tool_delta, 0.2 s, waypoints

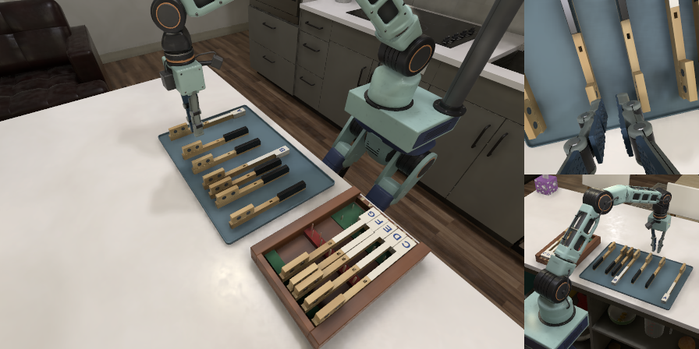R -183 441 607, 0 100 -1, 57 -1 -82, 15. Base. Camera 562, 0 72 69, 100 1 0

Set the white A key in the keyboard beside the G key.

R498447501501500502500 B500500500
